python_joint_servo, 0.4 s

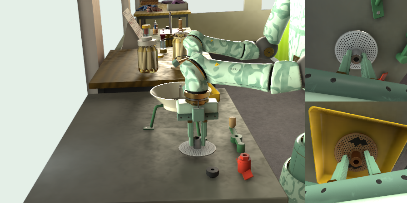R joints 15 12 3 94 144 130 105, 423 -325 25, 0 0 -100, 43 -90 0, 38. L joints 44 18 -44 73 73 -112 -27, 515 182 42, 1 0 -100, -100 10 -1, 22. Torso joints 353. Base. Camera 697 1125 494, -6 -94 -32, -100 8 -5
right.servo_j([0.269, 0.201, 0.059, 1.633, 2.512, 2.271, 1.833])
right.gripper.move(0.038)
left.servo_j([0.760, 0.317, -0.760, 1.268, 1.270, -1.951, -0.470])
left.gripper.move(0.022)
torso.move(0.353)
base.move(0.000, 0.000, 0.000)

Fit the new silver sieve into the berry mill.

right.servo_j([0.282, 0.232, 0.042, 1.701, 2.458, 2.408, 1.774])
right.gripper.move(0.078)
left.servo_j([0.852, 0.368, -0.738, 1.474, 1.581, -2.310, -0.163])
left.gripper.move(0.000)
torso.move(0.354)
